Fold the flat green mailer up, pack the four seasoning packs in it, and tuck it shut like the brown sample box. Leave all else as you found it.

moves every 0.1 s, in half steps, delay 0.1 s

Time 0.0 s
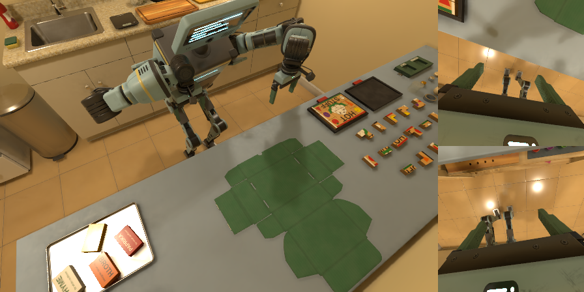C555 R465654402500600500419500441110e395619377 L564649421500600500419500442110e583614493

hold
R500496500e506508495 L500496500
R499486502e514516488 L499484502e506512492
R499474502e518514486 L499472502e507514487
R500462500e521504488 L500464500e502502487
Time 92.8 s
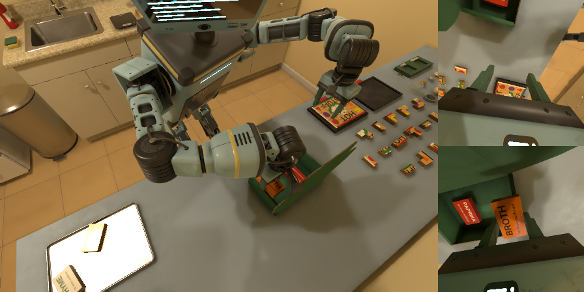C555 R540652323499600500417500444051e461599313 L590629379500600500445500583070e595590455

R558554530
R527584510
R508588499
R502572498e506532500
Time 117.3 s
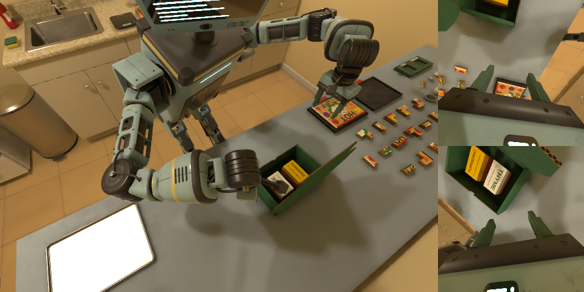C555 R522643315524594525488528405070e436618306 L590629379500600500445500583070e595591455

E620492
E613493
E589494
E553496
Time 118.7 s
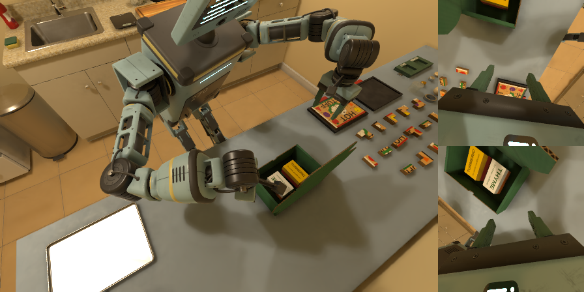C555 R520643314525594524486528405070e436618307 L590629377500600500446500584070e596591454

B508526453
B509527450
B508525454
B506519465
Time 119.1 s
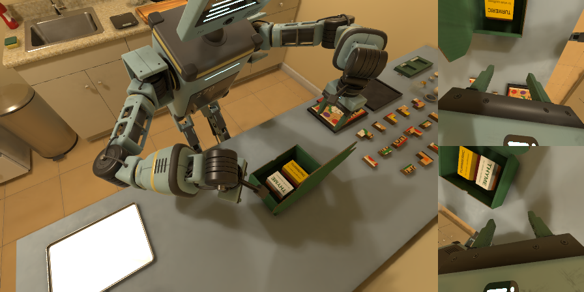C555 R512643313528594521473528408070e427618317 L590629366500600500459500591070e605591441

B503511479
hold
hold
hold
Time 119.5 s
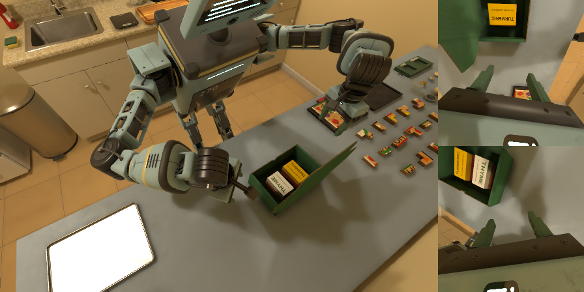C555 R508643313529594519468528410070e423618323 L589629361500600500464500593070e610591434

hold
hold
hold
hold
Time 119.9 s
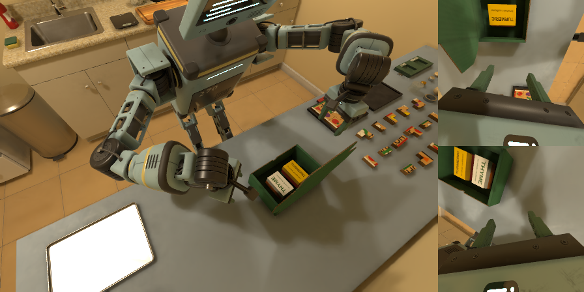C555 R508643313529594519468528410070e423618323 L589629361500600500464500593070e609591434

R505498489495490489500 L492524494495494511500
R513496477490480479500 L484550487488488521500
R513496473488476475500 L483562486485486526500
R513494473488476475500 L481560485487486527500
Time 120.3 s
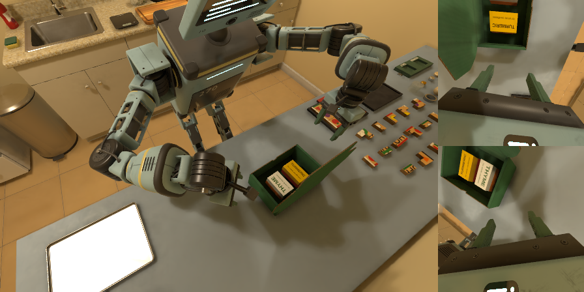C555 R510642310536591518480527406070e422619323 L586636359490599494458501591070e612595435

R513496473488478475500 L481558485487486527500
R513496473488478475497 L480560484485486526500e518546524
R512496475488476475500 L478566483486486524500e514546522
R514494476488476475500 L480568484488488521500
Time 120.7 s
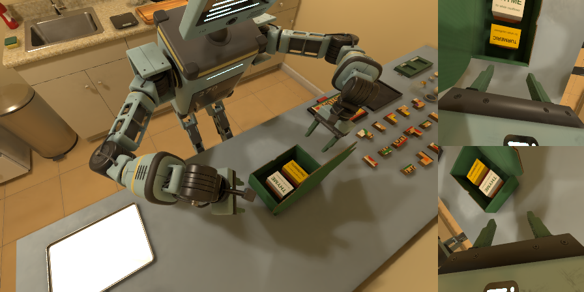C555 R513641304550585518502520402067e420622324 L582649356471594482449501586070e616606440

R515496474488478475500 L485558490494494513500
R513496473488478475500 L493542496
R513496473488476475500 L497532498
R518494473488478475500 L497526501
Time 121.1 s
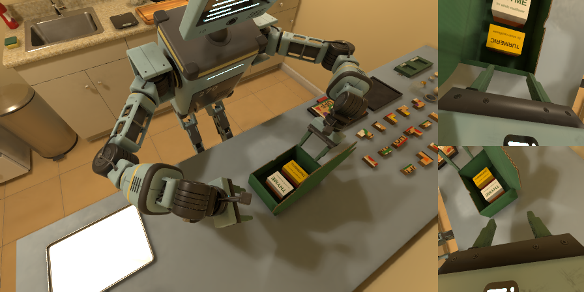C555 R516640298562576521522509403067e420626324 L579660354465591477445500584070e617615442

R524496468488478475500 L499528502
R529498460486480474500
R539496452485484473500
R549494444483488474500e555498493
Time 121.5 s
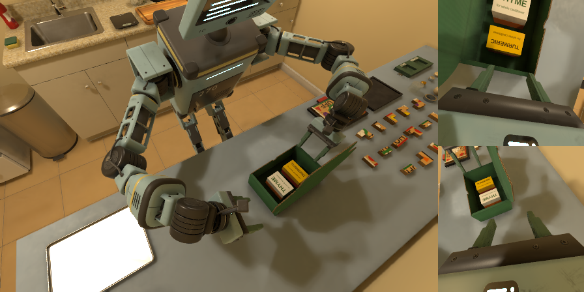C555 R521639291572565525538493408067e425629324 L579660354464590476445500584070e617615442

R557492440485490476500
R562492443485492476500
R563496470488496482500
R562498501492498490500
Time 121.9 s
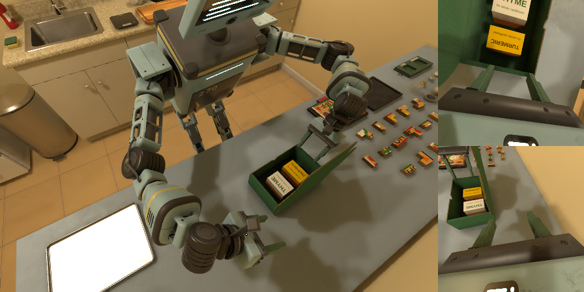C555 R534637279581553524542476412067e440628323 L579660354464590476445500584070e617615442

R557498519
R547500527
R528502519
hold
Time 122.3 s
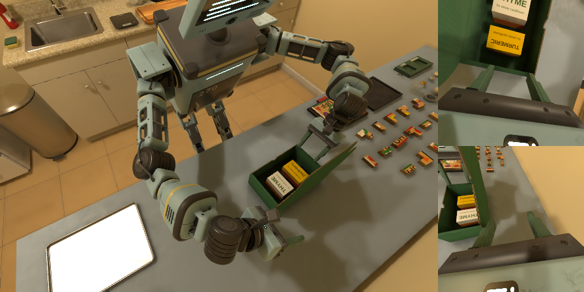C555 R545637284583551524542473413067e447629324 L579660354464590476445500583070e617615442

L499528502502500497500
hold
hold
R493506522505498503500
